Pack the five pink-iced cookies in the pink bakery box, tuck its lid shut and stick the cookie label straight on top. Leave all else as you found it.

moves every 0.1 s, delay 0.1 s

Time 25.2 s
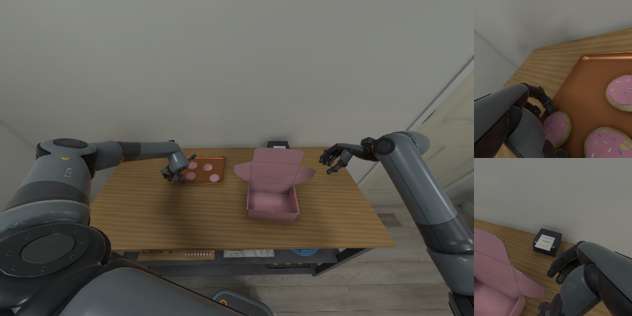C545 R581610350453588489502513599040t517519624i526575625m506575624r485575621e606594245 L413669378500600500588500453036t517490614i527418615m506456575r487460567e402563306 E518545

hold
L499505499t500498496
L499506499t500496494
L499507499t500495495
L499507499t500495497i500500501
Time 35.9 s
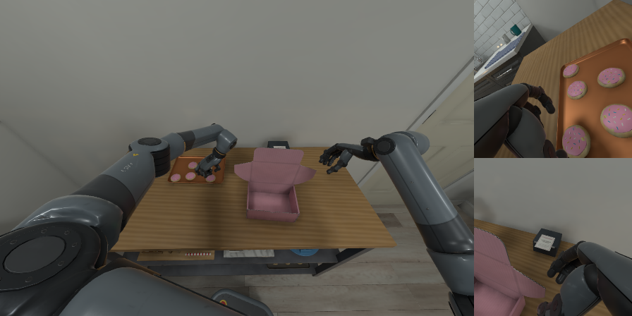C545 R581610350453588489502513599040t517519624i526575625m506575624r485575621e606594245 L460656375500600500588500547037t517490613i527418615m506456575r487460567e440573320 E518545

L499497495500482500500
L499497495500482500500
L499497496500482500500
L499497496500481500500
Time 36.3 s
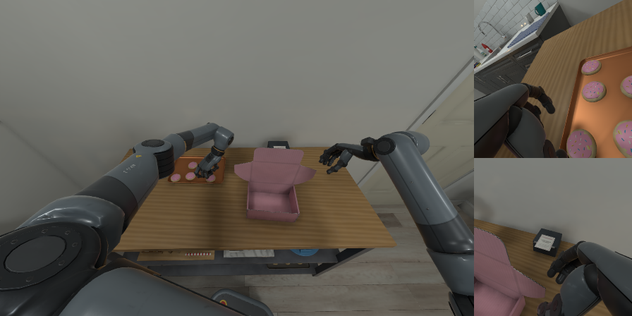C545 R581610350453588489502513599040t517519624i526575625m506575624r485575621e606594245 L460655373500600500572500569037t517490613i527418615m506456575r487460567e442574319 E518545

L499497496500481500500
L499497495500482500500
L499496495500482500500
L498496496500482500500
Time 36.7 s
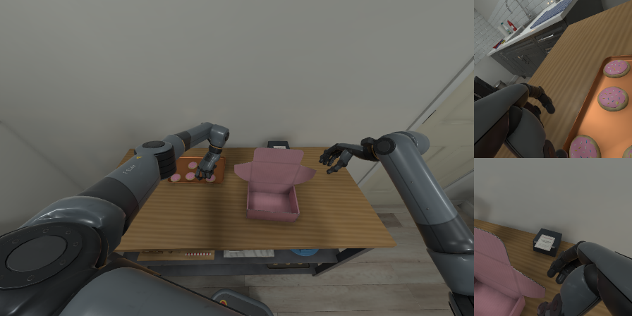C545 R581610350453588489502513599040t517519624i526575625m506575624r485575621e606594245 L459654371500600500550500587037t517490613i527418615m506456575r487460567e443575319 E518545

L499496496500482500500
L499496496500482500500
L499496497500482500500
L500495498500482500500
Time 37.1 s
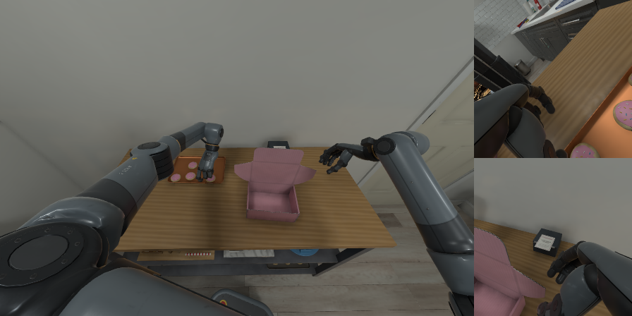C545 R581610350453588489502513599040t517519624i526575625m506575624r485575621e606594245 L459652370500600500524500597037t517490613i527418615m506456575r487460567e441576319 E518545

L500495499500482500500
L500495500500482500500
L501495501500482499500
L501496502500482499500
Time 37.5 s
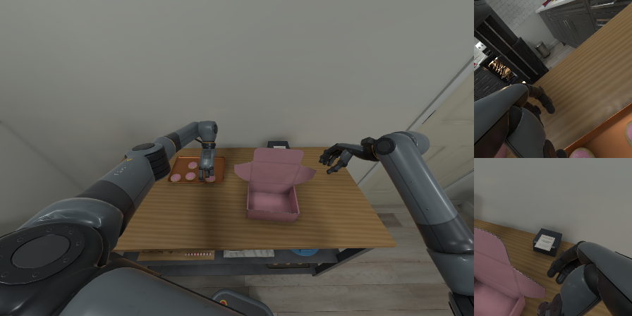C545 R581610350453588489502513599040t517519624i526575625m506575624r485575621e606594245 L459650370499600500497500600037t517490613i527418615m506456575r487460567e438576318 E518545

L501496503500482500500
L502497504500481500500
L501498505500481500500
L501499505500482500500
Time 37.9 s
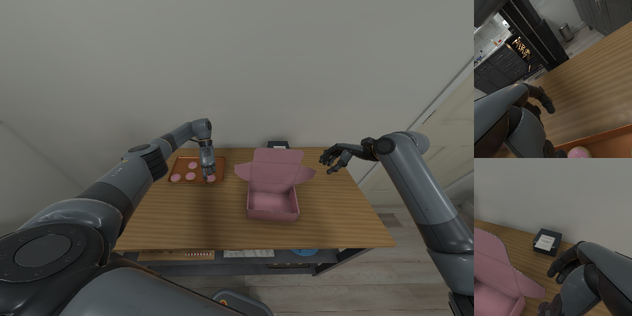C545 R581610350453588489502513599040t517519624i526575625m506575624r485575621e606594245 L460648371500600499469500595037t517490613i527418615m506456575r487460567e436577318 E518545

L502499505501482500500
L501500505501482500500
L501502504500482500500
L501503504500482500500
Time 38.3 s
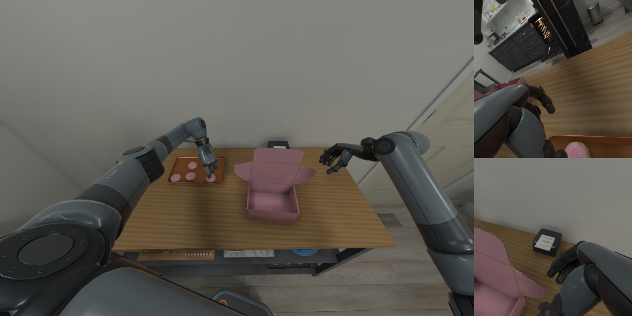C545 R581610350453588489502513599040t517519624i526575625m506575624r485575621e606594245 L460648373500600500444500583037t517490613i527418615m506456575r487460567e433578317 E518545

L501503504500482500500
L500503504501482499500
L500504504501482500500
L500504504500482500500
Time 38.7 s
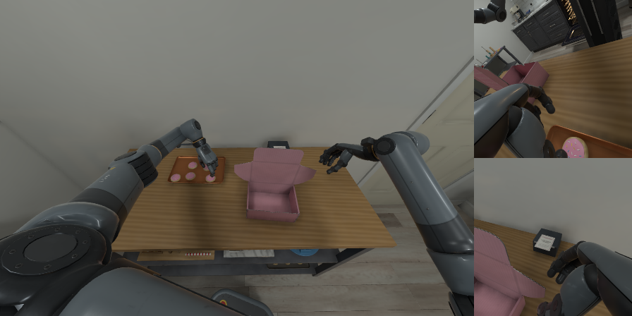C545 R581610350453588489502513599040t517519624i526575625m506575624r485575621e606594245 L460650375500600500424500565037t517490613i527418615m506456575r487460567e428580314 E518545

L501504504500482500500
L500504503500482499500
L500504503501482499500
L500504503501481500500
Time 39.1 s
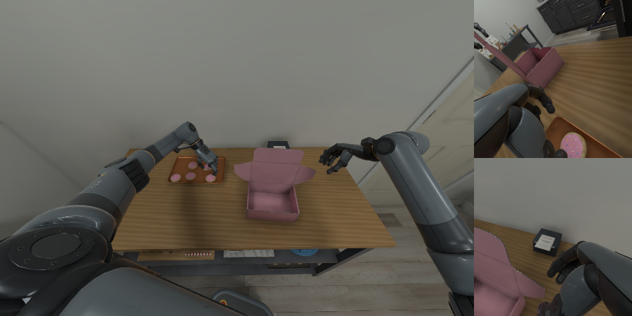C545 R581610350453588489502513599040t517519624i526575625m506575624r485575621e606594245 L461651377500600499409500542037t517490613i527418615m506456575r487460567e422583311 E518545

L500503503500481500500
L500504503500482500500
L501505503500482500500e488509488
L501504503501482500500
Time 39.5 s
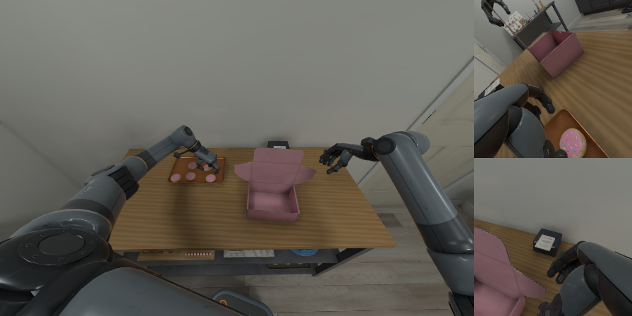C545 R581610350453588489502513599040t517519624i526575625m506575624r485575621e606594245 L461653378500600499401500515037t517490613i527418615m506456575r487460567e416585306 E518545

L500504503501482500500
L500505503500482500500
L500508501500485499500
L500509500501488500500
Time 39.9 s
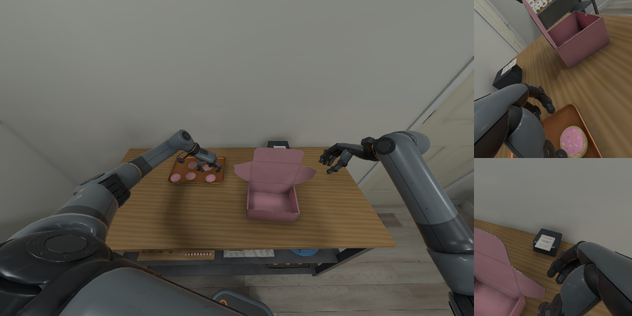C545 R581610350453588489502513599040t517519624i526575625m506575624r485575621e607594245 L461655380500600499401500488037t517490613i527418615m506456575r487460567e411588302 E518545

L500507500501493500500
hold
hold
hold
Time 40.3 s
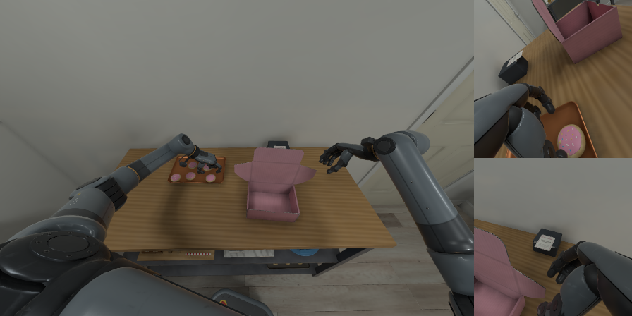C545 R581610350453588489502513599040t517519624i526575625m506575624r485575621e606594245 L461657380500600500402500479037t517490613i527418615m506456575r487460567e409589299 E518545

L499510500
L497519500
L498521500
L500518500
